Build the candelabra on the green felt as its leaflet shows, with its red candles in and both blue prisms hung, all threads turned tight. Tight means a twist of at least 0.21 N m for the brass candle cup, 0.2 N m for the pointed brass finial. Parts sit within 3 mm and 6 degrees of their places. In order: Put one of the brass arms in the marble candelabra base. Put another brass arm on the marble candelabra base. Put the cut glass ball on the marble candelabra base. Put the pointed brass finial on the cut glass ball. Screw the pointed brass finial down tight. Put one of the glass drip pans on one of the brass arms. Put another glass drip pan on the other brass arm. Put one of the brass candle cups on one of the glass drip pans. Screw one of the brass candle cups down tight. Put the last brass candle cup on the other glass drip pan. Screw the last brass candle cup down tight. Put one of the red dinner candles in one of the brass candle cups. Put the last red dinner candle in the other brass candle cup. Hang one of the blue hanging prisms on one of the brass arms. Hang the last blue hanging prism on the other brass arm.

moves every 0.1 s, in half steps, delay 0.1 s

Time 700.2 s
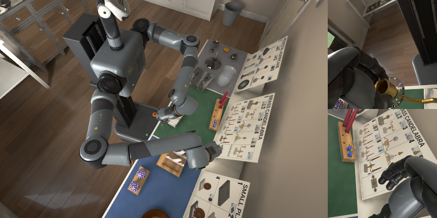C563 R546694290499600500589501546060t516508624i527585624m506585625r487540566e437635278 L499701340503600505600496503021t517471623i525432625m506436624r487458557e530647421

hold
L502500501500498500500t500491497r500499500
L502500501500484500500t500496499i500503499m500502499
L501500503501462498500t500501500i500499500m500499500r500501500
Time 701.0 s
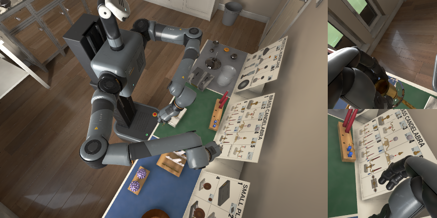C563 R546694290499600500589501546060t516508624i527585624m506585625r487540566e437636278 L500701340502600507582494556025t517474623i526430625m506433625r487458557e534644432

L499500502497408497500i500499500e495414541
L497500501497420497500t500501500
L498498499497424497500i500501500e494462519
L498500499494420498500t500501500m500499500r500501505e503506512
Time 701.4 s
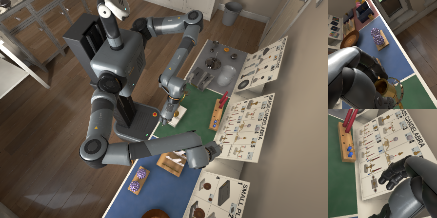C563 R546694291499600500589501546060t516508624i527585624m506585625r487540566e437635278 L499701341500600507531493595030t517476623i526429625m506431625r487458557e534628441

L499500502494416498500
L499500502495408496500m500499500r500501505
L498500499495400496500r500500505
L499498497495398496500r500500505
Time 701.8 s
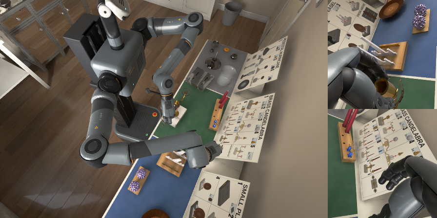C563 R546694291499600500589501546060t516508624i527585624m506585625r487540566e437635278 L499701341497600505466495594031t517477623i526429625m506430625r487460562e534630441

L501500498498398495500e476498420
L501500498500396496500
L500500500498396495500
L498498499500396496500e455500413
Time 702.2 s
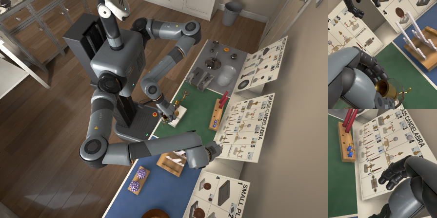C563 R546694291499600500589501546060t516508624i527585624m506585625r487540566e437635278 L499701340497600501410497543031t517477623i526429625m506430625r487459566e530631426

L498500499500398496500e438460417
L499500502502398494500e418426421
L499498502502398494500e410426431
L497496501502428496500e438458456
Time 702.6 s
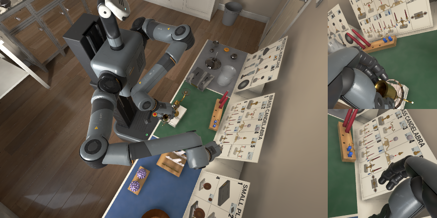C563 R546694291499600500589501546060t516508624i527585624m506585625r487540566e437635278 L499701340500600499405499468031t517477623i526429625m506430625r487459566e518624408

L499498502501468498500
hold
L501500503
Li500501500m500502500
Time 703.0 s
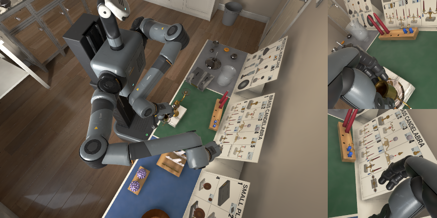C563 R546694291499600500589501546060t516508624i527585624m506585625r487540566e437635278 L499701340501600499416500446031t517477623i526429625m506430625r487459566e510619403

L498500499500506500500i500505500m500505500
L498500499500512500500m500505500
L500498500502526501500i500505500m500506500
L500498500501544503500i500505500m500506500
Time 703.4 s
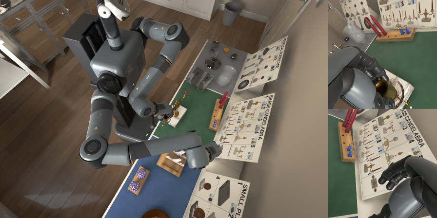C563 R546694290499600500589501546060t516508624i527585624m506585625r487540566e437635278 L499701340501600499412501452027t517477623i525433625m506434625r487459566e510619403

L500498500500566504500i499505500m500501500
L498500499500586504500t500497500i500502500m500501499e531476550
L498500499503596503500t500493499i500503499m500503498r500500498
L497500501503598503500t500488498i500505498m500506498r500500497
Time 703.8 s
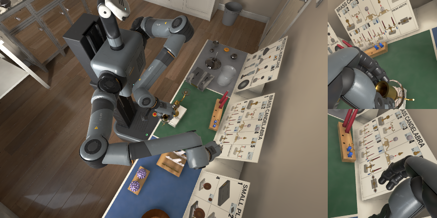C563 R546694291499600500589501546060t516508624i527585624m506585625r487540566e437635278 L499701340499600500400499505024t517476623i525435625m506436625r487459566e515615410

L499500502502598505500e543492577
L499500502502600505500t500489498i499507498m500507498r500500497
L501500503502600505500r500500497e538504579
L501500503502598505500
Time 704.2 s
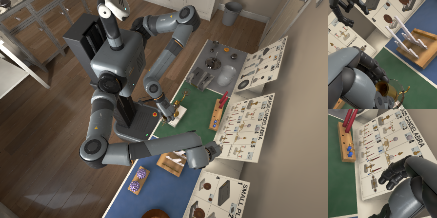C563 R546694291499600500589501546060t516508624i527585624m506585625r487540566e437636278 L499700340498600503431496572022t517475623i525436625m506437625r487459563e524614426

L501502503502598505500t500489497r500500497e520502561
L503504503504596506500e499480537
L506504502502584505500e479458508
L506504501502568505500r500499498e479466493
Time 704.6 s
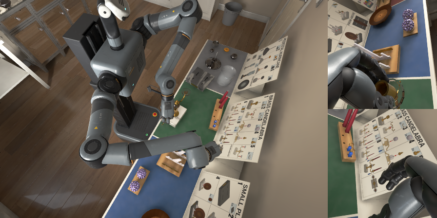C563 R546694290499600500589501546060t516508624i527585624m506585625r487540566e437635278 L498700341499600506497494600021t518474623i525436625m506437625r487459559e527612438

L506502501503558503500e509518499
L504500500503558503500e545582513
L502500501502568505500r500499498e558634512
L502498501502576505500e544638499
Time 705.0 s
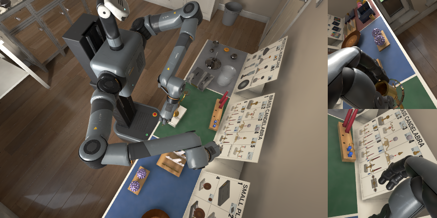C563 R545693290499600500589501546060t516508624i527585624m506585625r487540566e437635278 L499700340500600506542494590021t518474623i525436625m506437625r487458558e529616438

L502500501503586503500
L502500501503594503500
L499500502505600504500
L500500500505600504500e471538416
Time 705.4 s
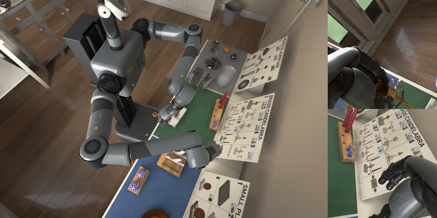C563 R546694290499600500589501546060t516508624i527585624m506585625r487540566e437635278 L499701340502600506589495546021t518474623i525436625m506437625r486458556e534640433

L500500500503574503500
L500500500501534503500
L499498502500508500500t499491498i500506498
Lt499493499i500505499m500505498
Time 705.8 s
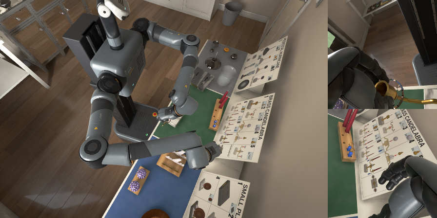C563 R546694290499600500589501546060t516508624i527585624m506585625r487540566e437635278 L499701340503600506600497504021t518475623i525436625m506437625r486458556e530646421

hold
L500500500501498498500t500494499i500503499m500504498
L500500500501484498500t500497499i500501499m500502499
L501500503499466497500t501500500i500499500m500499500e513486530
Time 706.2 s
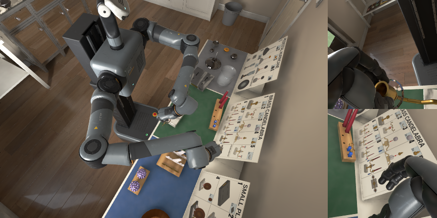C563 R546694290499600500589501546060t516508624i527585624m506585625r487540566e437635278 L499701340503600506600496506022t517476623i525437625m506437625r486458556e530646421

L501500503499438497500t500501500i500499500m500499500
L501500503497410497500t501501500i500498500m500498500e524462571
L499500502497400497500t500502500i500497500m500498500
L498500504497400497500t500503500i500496500m500497500
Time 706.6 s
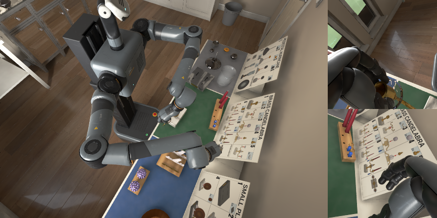C563 R546694290499600500589501546060t516508624i527585624m506585625r487540566e437636278 L500701340503600507583494555026t517477623i525435624m506434625r486458556e534641431

L499502502497410497500t500501500e491408542
L501502503496422498500t500499500m500500499
L501500503496428498500
L497500501496428498500e499492513
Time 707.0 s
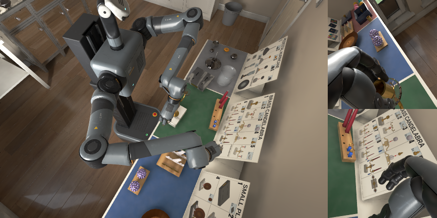C563 R546694290499600500589501546060t516508624i527585624m506585625r487540566e437635278 L499701341499600507534494594031t517478623i525432625m506430625r486458556e532624440

L497498501495426496500m500502499e519552512
L500498500495420496500
L500500500495410496500m500503499
L498502499495400496500m500503500
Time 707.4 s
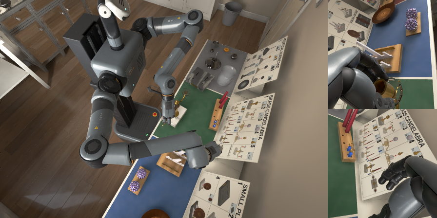C563 R546694291499600500589501546060t516508624i527585624m506585625r487540566e437635278 L499701341498600505477495597030t517477623i526431625m506431625r486458556e534627441

L498500499497396497500m500503500
L500500500497396497500
L500500500498396495500e461490409
L500500500499396493500e454484410
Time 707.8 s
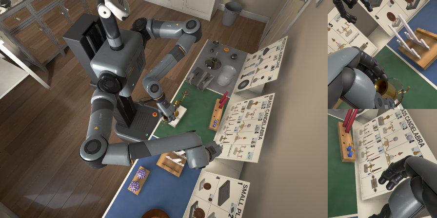C563 R546694291499600500589501546060t516508624i527585624m506585625r487540566e437635278 L499701341496600501416496553029t517477623i526431625m506433625r486458556e531630428

L497498501501398494500e447488414
L497500501500398496500m500499500r500500501e434462421
L499500502500396496500m500498500e414432426
L499498502501406494500i500499500m500497500e424452439
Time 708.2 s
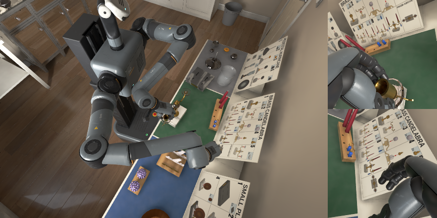C563 R546694290499600500589501546060t516508624i527585624m506585625r487540566e437635278 L499701340499600499402499479029t517477623i526431625m506433625r486458557e520625411

L498496499502444496500i500498500m500496500r500501505
Lr500501505
L501500503500498500500m500499500r500501505
Lr500501505
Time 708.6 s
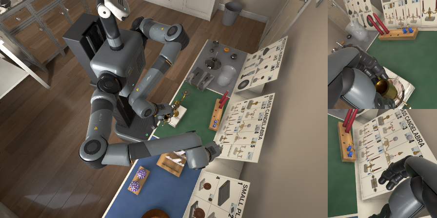C563 R546694290499600500589501546060t516508624i527585624m506585625r487540566e437635278 L499701340501600499415500447032t517477623i526429625m506429625r487459561e510620403

Lr500501505
Lt500497500i500503500m500503500
L500500500500506500500t500495500i500505500m500505500e497490503
L500500500502516501500m500505500e495482507
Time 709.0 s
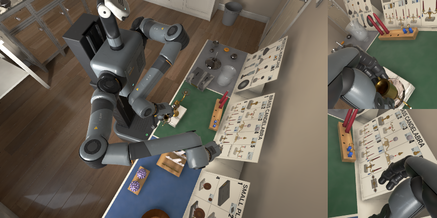C563 R546694290499600500589501546060t516508624i527585624m506585625r487540566e437635278 L499701340501600499415500447029t517476623i526431625m506431625r487460566e510620403

L500498500501534503500t500496500i500505500m500505500
L499498502501552503500t500501500i500501500m500505500
L500498500501574503500m500502500
L500500500501592503500t500495499i500504499m500501499e534476554
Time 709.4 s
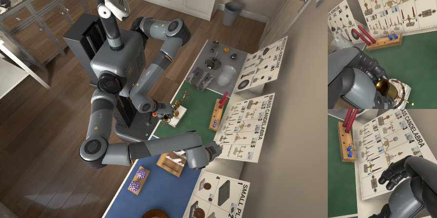C563 R546694290499600500589501546060t516508624i527585624m506585625r487540566e437636278 L499701340500600500403500476024t517475624i525432625m506436625r487460567e511616406

L498500499502598505500t501490498i500506498m500503498r500500497
L498500499502598505500t501487497i499507498m500505498
L498500499502600505500t501489497i499507498r500500497e541494576
L498498499502600505500m500505498r500500497
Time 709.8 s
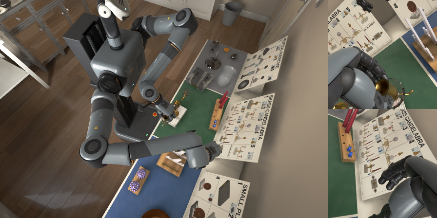C563 R546694291499600500589501546060t516508624i527585624m506585625r487540566e437635278 L499701340498600502412497548021t517472623i525433625m506436624r487460564e520613419

L497500501502600505500r500500497e535506576
L497500501500598504500r500500497
L498500499502592505500r500500497e512496549
L500502500505588504500
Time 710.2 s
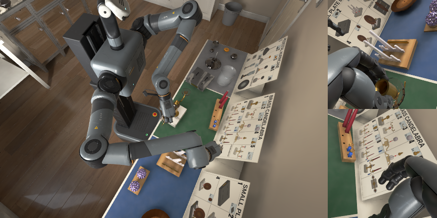C563 R546694291499600500589501546060t516508624i527585624m506585625r487540566e437635278 L499701341498600504468495595021t517472623i525433625m506437624r487460561e527613435

L500502500503578503500r500499497e483468504
L500500500501564503500e487480494
L498500499501558503500e516528503
L498498499501562503500r500499499e549594512
